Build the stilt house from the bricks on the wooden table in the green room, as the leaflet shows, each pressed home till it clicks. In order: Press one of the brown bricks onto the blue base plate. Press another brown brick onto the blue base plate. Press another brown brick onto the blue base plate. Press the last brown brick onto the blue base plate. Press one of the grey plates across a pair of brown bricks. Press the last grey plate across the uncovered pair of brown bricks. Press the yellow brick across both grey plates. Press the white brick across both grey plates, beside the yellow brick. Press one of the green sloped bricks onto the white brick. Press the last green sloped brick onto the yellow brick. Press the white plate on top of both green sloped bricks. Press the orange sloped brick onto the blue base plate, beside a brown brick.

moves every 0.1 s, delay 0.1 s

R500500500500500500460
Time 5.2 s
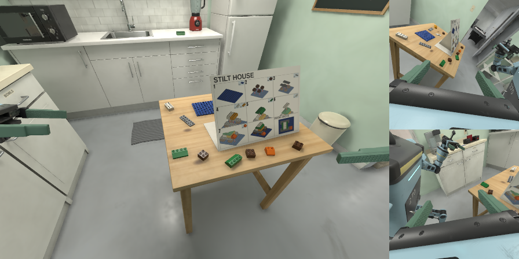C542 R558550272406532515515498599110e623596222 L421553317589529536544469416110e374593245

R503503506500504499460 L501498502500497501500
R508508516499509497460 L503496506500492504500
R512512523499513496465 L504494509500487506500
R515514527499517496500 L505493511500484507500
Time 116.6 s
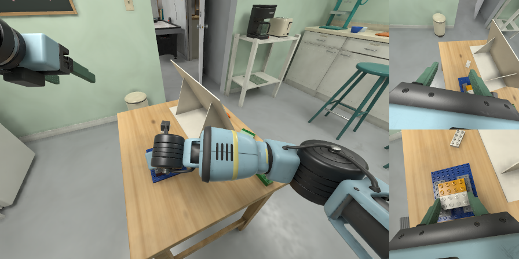C542 R472607330477581554592500539062e561562288 L429536335497567574600500504074e366531265

hold
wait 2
R500509500
R500503500498500499512
R500502500
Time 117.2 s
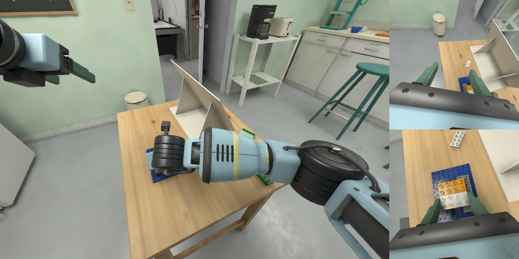C542 R473607330477581555592500539062e561562288 L429536335497567574600500504074e366531265

hold
hold
hold
hold
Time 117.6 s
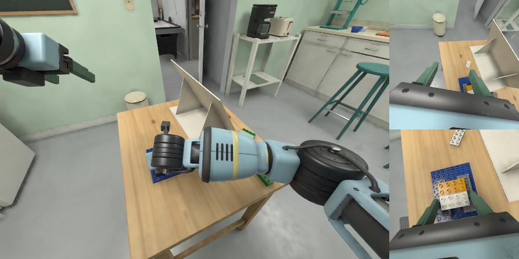C542 R473607330478582553592500539074e561562288 L429536335498567574600500504074e366531264

R500483500499501500500
R500465500499503500500
R501454500499505500500
R501450500498507499510e492469504
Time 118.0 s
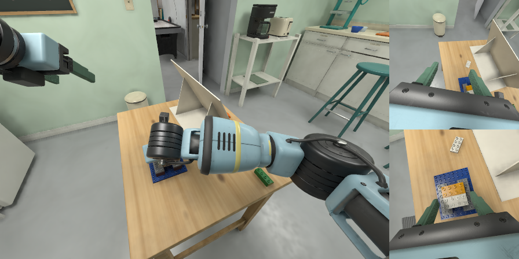C542 R473597330479582553593500536074e561558289 L429536335498567574600500504074e366531264

R502447500497509499500
R504447499497509499500
R511449497498509499500
R520453495498509499500
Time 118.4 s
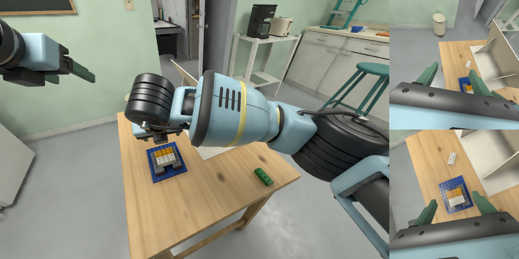C542 R475574329487584552597500524084e557545290 L429536335498567574600500504074e367531264

R532462491497509500500
R541473488498509500500e531479498
R548485486498509499500e540477495 Le500500500
R552493484497509499500e546477492 Le500500500
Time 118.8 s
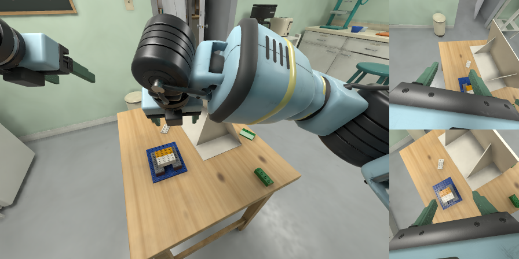C542 R492559324496586551600500509084e569532289 L429536335498567574600500504074e366531264

R552498484497508500500e548484489
R552501484498509500500e548483485
R553502485497509500500e546488483
R553501486497509500500
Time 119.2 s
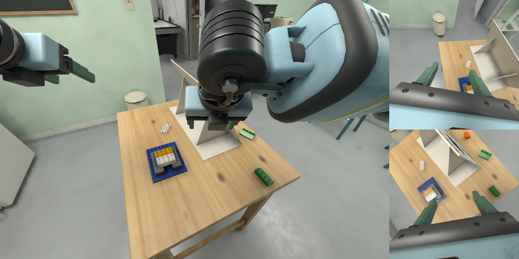C542 R512558318501587549600500497084e585526284 L429536335498567574600500504074e366531264

R554502493497509500500
R553502504497509500500
R548502518497509500500
R540501531497509500500
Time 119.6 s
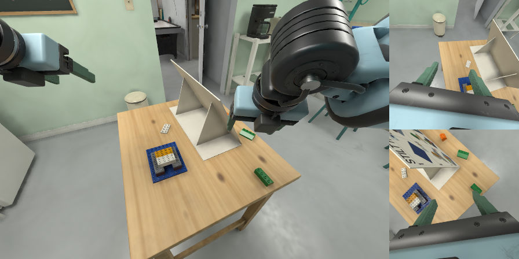C542 R538559319507590544598501482084e606528275 L429536335498567574600500504074e366531264

R531501541497509500500
R523501546497509500500
R518502549498508500500e487498508
R517502550499508500500
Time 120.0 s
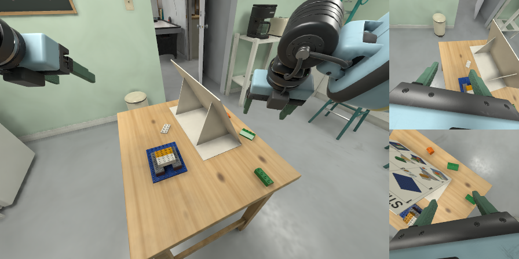C542 R549559338512592538595500469084e605529276 L429536335497567574600500504074e366531264

R516501550499509500500
R515504550498509501500
R514511548498509501500
R514520544499509501500
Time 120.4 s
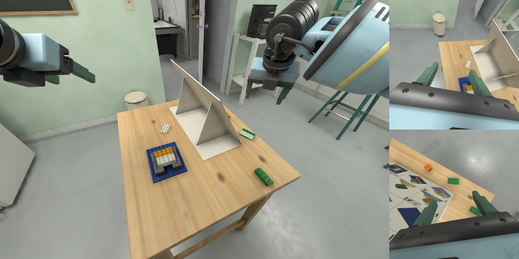C542 R557561360516593533590500456084e594529282 L429536335497567574600500504074e366531264

R511532536499508500500
R508543526499508500500
R504551515499509501500
R501553507499509501500
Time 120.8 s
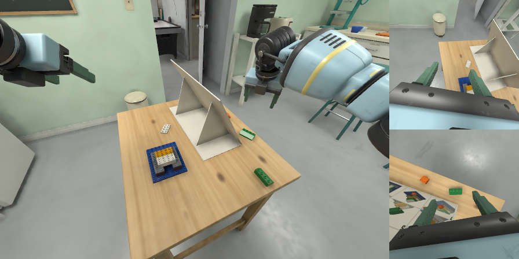C542 R561578371519594528583500444084e583537287 L429536335497567574600500504074e367531264

R500554502499509501500
R499553499499508501500
R499547498499507501500
R500538499499506501500
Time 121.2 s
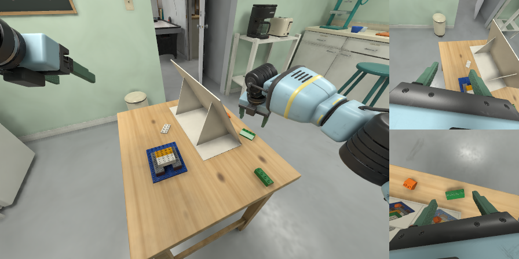C542 R561598372520595524577500436084e581546288 L429536335498567574600500504074e366531264

R500522500
hold
R500500500
hold
hold
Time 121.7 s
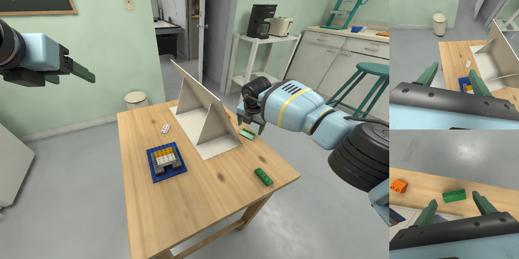C542 R561606372520595523574500433084e578551288 L429536335498567574600500504074e366531264

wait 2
R501510502500500499500
R502520504
R501521503
R500514501
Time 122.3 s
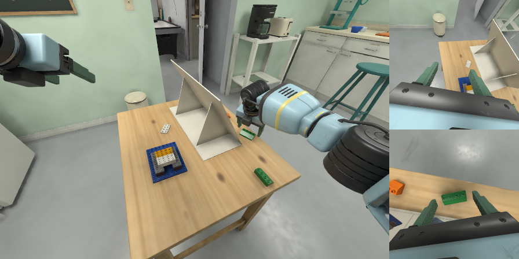C542 R561612373521595522574500433084e575554288 L429536335497567574600500504074e366531264

R500507499
hold
R500500500
R500500501501500500469
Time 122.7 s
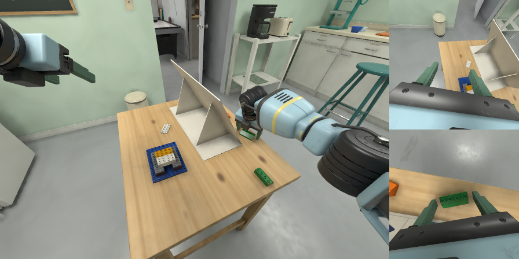C542 R561615373521595522574500433084e575555288 L429536335498567574600500504074e366531264

hold
hold
hold
hold
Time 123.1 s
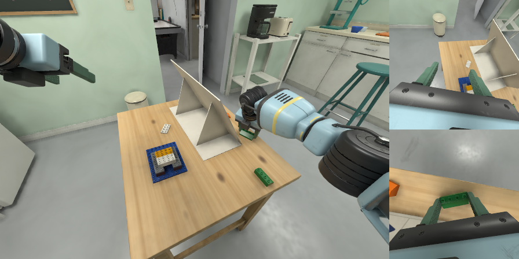C542 R561615373521595523574500433062e576555288 L429536335498567574600500504074e366531264

hold
R500484500500498500500
R500466500500495500500
R499453501499493500500
R498449500499491500500
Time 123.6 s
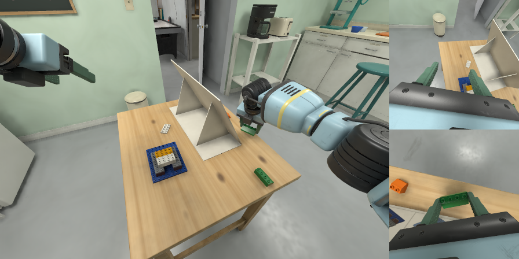C542 R561602373520595524578500438062e579549288 L429536335498567574600500504074e366531264

R498446498500490500500
R497447494500490501500
R494452484500490501500
R490459472500490500500
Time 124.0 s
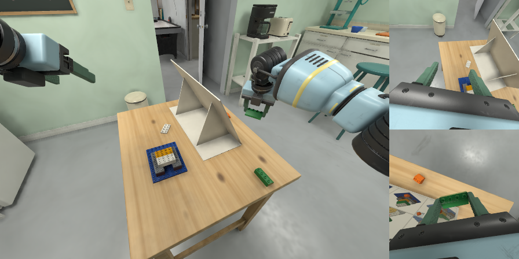C542 R559580369515595527587500450062e586538286 L429536335498567574600500504074e366531264

R487471462500491500500
R484482455499491500500
R482492451499490500500
R482498450499490500500e525498487
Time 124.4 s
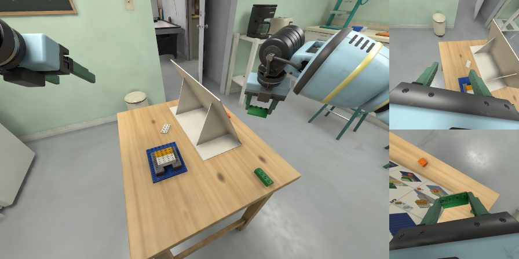C542 R554571353513595529592500462062e596535282 L429536335498567574600500504074e366531264

R482501449499490500500e521499488
R481501449499490501500e518499489
R478500450499490501500e511500493
R475501453499491500500e505501497
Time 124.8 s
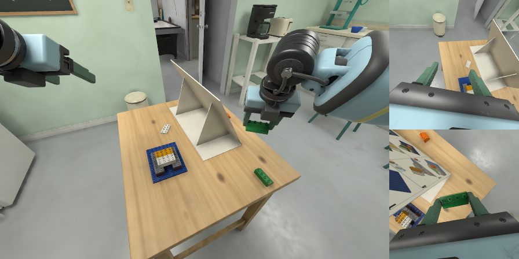C542 R544570328507595531598500478062e607534275 L429536335498567574600500504074e366531264

R466500461500491500500e492498505
R456501470499490501500
R449501485499490500500
R446501499500490500500
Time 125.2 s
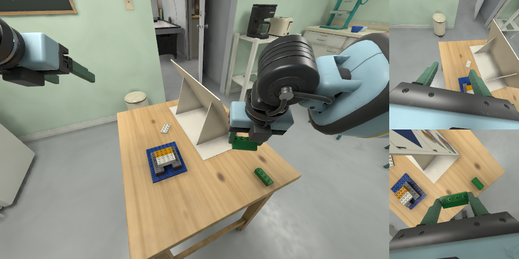C542 R527570315503595531600499493062e599533280 L429535335497567574600500504074e366531264

R446501508500490501500
R447501513500490501500
R447500516500490501500
R447501516500490500500
